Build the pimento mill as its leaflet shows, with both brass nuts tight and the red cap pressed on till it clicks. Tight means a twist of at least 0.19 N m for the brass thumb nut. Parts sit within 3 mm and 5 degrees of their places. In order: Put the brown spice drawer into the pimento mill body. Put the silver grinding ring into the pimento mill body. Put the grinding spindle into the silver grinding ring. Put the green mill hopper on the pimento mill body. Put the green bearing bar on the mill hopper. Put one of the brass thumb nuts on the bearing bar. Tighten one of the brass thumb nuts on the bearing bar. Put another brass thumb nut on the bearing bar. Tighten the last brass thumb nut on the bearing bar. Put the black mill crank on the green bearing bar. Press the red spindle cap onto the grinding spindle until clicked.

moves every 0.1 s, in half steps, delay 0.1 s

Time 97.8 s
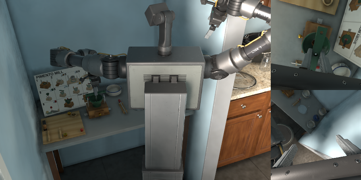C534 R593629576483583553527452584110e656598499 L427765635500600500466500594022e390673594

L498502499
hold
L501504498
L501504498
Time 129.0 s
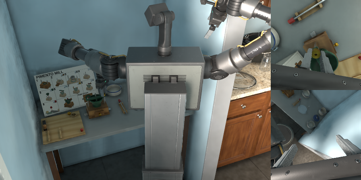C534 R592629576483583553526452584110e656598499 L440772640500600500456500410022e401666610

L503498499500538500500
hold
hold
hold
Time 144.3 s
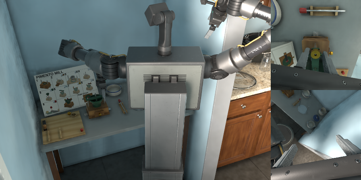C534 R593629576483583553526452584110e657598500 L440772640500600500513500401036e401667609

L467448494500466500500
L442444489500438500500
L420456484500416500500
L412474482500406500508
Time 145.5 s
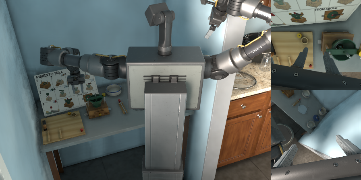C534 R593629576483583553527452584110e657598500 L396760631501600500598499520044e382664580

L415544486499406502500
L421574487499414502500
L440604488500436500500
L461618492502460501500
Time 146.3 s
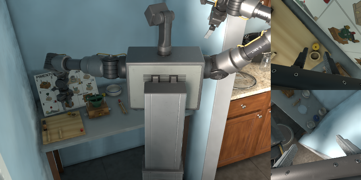C534 R592629576483583553526452584110e657598500 L376793628501600500558500581044e386678585

L503520499
hold
hold
hold
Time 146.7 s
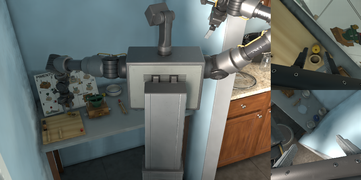C534 R593629576483583553526452584110e657598500 L376795628500600500558500581044e386680586

hold
hold
L502516501
L502532501
L502538501
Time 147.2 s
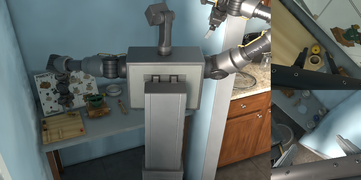C534 R593629576483583553527452584110e657598500 L376797628500600500559500581044e387681586

L500532500
L500520500
hold
hold
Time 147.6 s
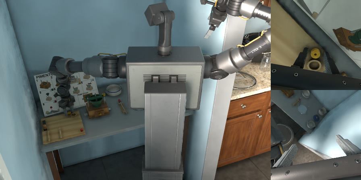C534 R593629576483583553526452584110e657598500 L376803628501600500559500581044e389685589

L501500498499500502460
L500500500499500502460
L500500500500500500460
L500500500500500500470
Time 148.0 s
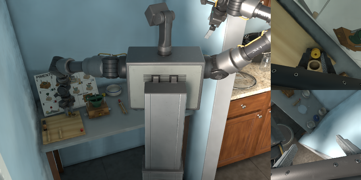C534 R593629576483583553526452584110e657598500 L376803628500600500559500581024e389685589

L500500500
hold
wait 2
L500484500
L500460500
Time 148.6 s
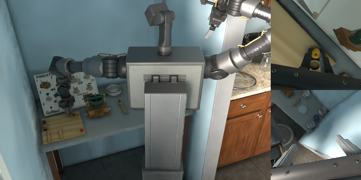C534 R593629576483583553526452584110e657598500 L376802628500600500559500581022e389685589

L500424500
L501392498500498500500
L505370498500490500500
L513366500498476499500
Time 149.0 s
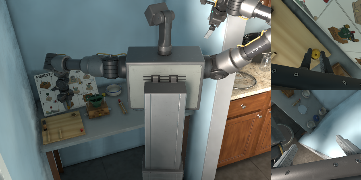C534 R592629576483583553526452584110e657598500 L376783628499600501556500583022e383674580

L524376502498450499500
L535394503498426499500
L542432502498410499500e493478487
L546464504498402499500e501486498
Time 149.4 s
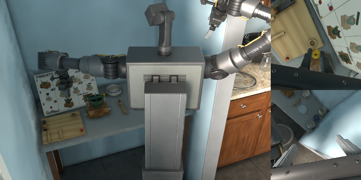C534 R593629576483583553527452584110e657598500 L381763628500600500524500597022e380668574

L547488505500398500500e503494506
L548496503500398500500
L548500503500400500500
L548500503501398498500
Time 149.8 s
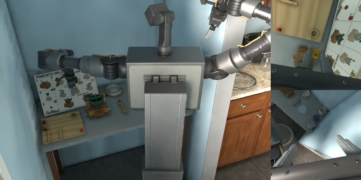C534 R593629576483583553527452584110e656598500 L392761629499600500449500586022e380666575

L546500502501398498500
L546498502500398500500
L546498502500400500500
L546500502498400499500e507498520
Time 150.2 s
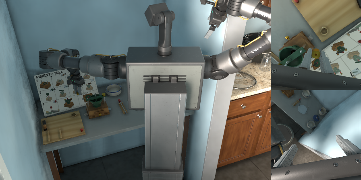C534 R593629576483583553526452584110e656598500 L400761629499600500409499542022e381667577

L546500502501398498500
L546500504501402498500
L542500502500412500500
L535498503500426500500
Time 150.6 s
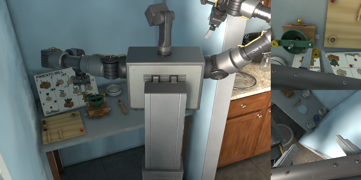C534 R593629576483583553526452584110e657598500 L409761630500600500403500476022e382668580

L524500502500448500500
L513500500501466498500
hold
L501498498500494500500
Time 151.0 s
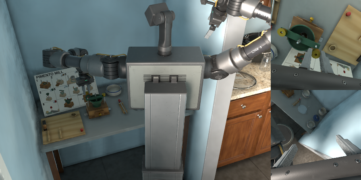C534 R593629576483583553526452584110e657598500 L413761630500600500416500445022e383669583

hold
L502500501
hold
L500504500
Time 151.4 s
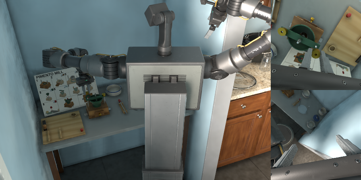C534 R593629576483583553526452584110e657598500 L413761630500600500417500445022e383669583

L498512499
L498524499
L501534498
L501534498
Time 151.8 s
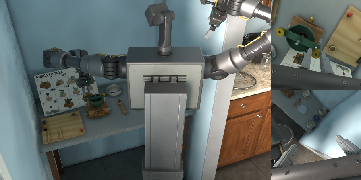C534 R593629576483583553526452584110e657598500 L413764630500600500417500445022e384669583

L500526500
L500516500
L500510500
L500506500
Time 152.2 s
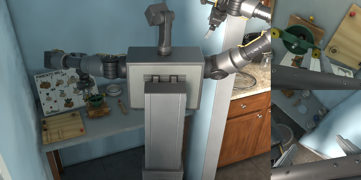C534 R593629576483583553526452584110e657598500 L413769630500600500417500445022e384672584

L500502500
L501500498
L503500499
L502500501
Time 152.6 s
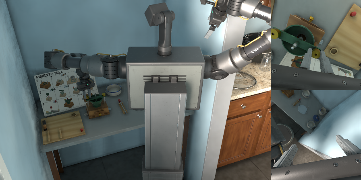C534 R593629576483583553526452584110e657598500 L413770630500600500417500445022e384672585

L501500503
hold
L499502502
hold
L500504500e501494503
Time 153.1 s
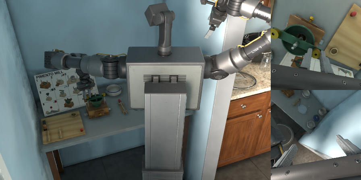C534 R593629576483583553526452584110e657598500 L413770630500600500417500445022e385672585

L501504498
hold
hold
L500500500
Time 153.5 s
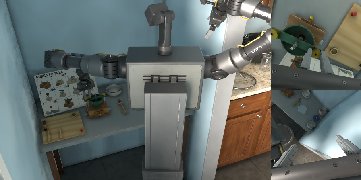C534 R593629576483583553526452584110e657598500 L413770630500600500417500445022e385671585

hold
hold
L502500501
L502502501500504500500
L502504501500530500500
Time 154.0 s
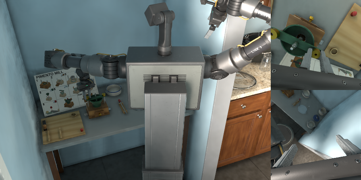C534 R593629576483583553526452584110e657598500 L413771630500600500417500445022e385672585

L502504501500562500500
L502504501500590500500
L502504501500606500500
L502504501500614500500e501494503
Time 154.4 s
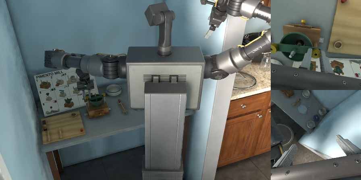C534 R593629576483583553526452584110e657598500 L413771630500600500401500486022e385672585

L502504501500616500500
L502504501500616500500
L502504501500616500500
L502504501500616500500e502492505
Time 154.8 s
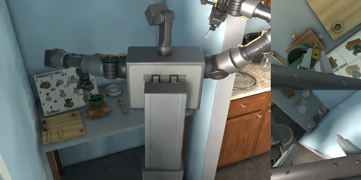C534 R593629576483583553526452584110e657598500 L413771630500600500420500559022e385671586

L502504501500616500500
L503502499500616500500
L503502499500616500500
L503502499500618500500
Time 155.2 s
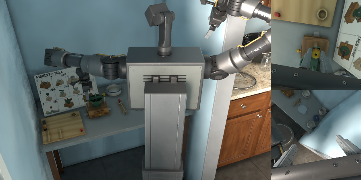C534 R592629576483583553527452584110e656598499 L413771630500600500495500600022e385669586

L503502499500616500500e504492509
L503502499500616500500
L503502499500616500500
L503502499500618500500
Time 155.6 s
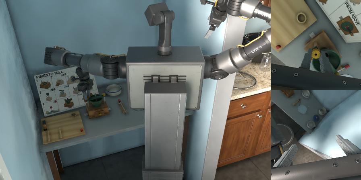C534 R593629576483583553527452584110e657598500 L413771630500600500559500581022e385668587

L503502499500618500500
L503502499500616500500e504492509
L503502499500616500500
L503502499500616500500
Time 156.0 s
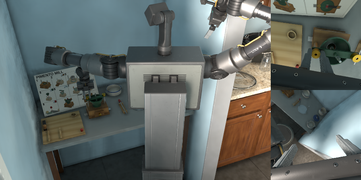C534 R592629576483583553526452584110e657598500 L413771630500600500599500515022e386667587

L503502499500616500500e499506497
L501502498500618500500
L501502498500616500500
L501502498500616500500
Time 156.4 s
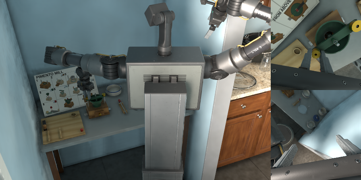C534 R593629576483583553526452584110e657598500 L413771630500600500581500441022e386667587

L501502498500616500500
L501502498500616500500
L501502498500612500500
L500502500500602500500
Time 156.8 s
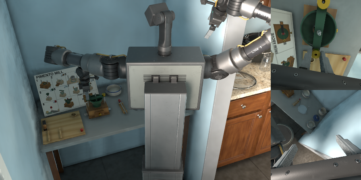C534 R593629576483583553527452584110e657598500 L413771630500600500515500401022e386667588

L500502500500586500500
L500502500500550500500
L500502500500520500500
hold
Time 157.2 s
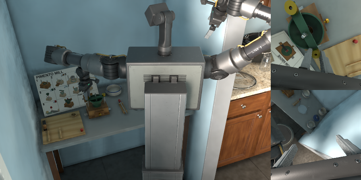C534 R593629576483583553527452584110e657598500 L413771630500600500467500406022e386666588

hold
L500502500500500500510
L500502500500500500509
hold
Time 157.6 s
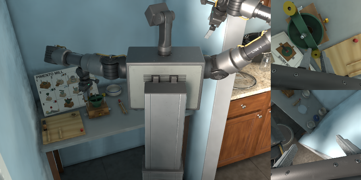C534 R593629576483583553526452584110e657598500 L413771630500600500465500406032e386666588

L500500500500498500500
L500500500500494500500
L500500500500468500500
L500500500500436500500
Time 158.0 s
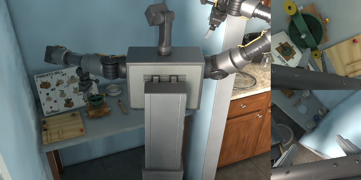C534 R593629576483583553526452584110e657598500 L413771630500600500469500405031e386667588

L500500500500406500500
L500500500500390500500
L500500500500382500500
L500500500500380500500
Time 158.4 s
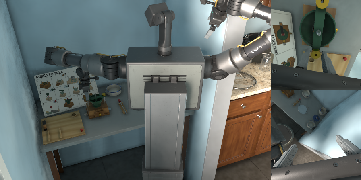C534 R593629576483583553526452584110e657598500 L413771630500600500532500405031e386668587

L501498498500380500500e500502500
L501498498500380500500
L502500501500380500500
L500502500500380500500
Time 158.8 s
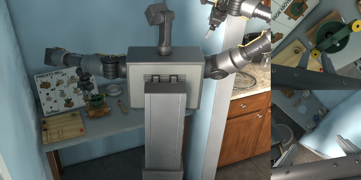C534 R593629576483583553526452584110e657598500 L413771630500600500591500459031e385669587

L500500500500378500500
L500498500500378500500
L500500500500380500500e500502500
L500500500500380500500
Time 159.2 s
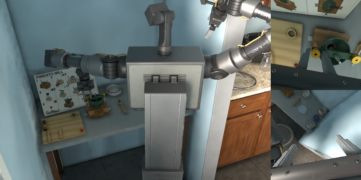C534 R593629576483583553526452584110e657598500 L413771630500600500592500539031e385671586

L500500500499380502500
L500500500499380502500
L500500500500380500500
L500500500500380500500e500502500
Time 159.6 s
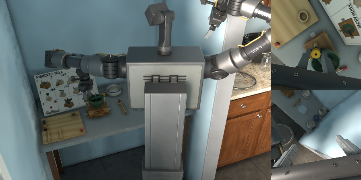C534 R593629576483583553527452584110e657598500 L413771630500600500535500594031e385672586

L501500498500380500500
L502500501500380500500
L500500500500380500500
L500500500500380500500
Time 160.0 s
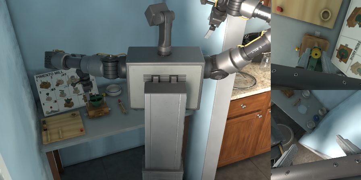C534 R593629576483583553527452584110e657598500 L413771630500600500446500584031e385673585

L501500498500380500500e500500500
L500498500500380500500
L500500500500382500500
L500500500500384500500
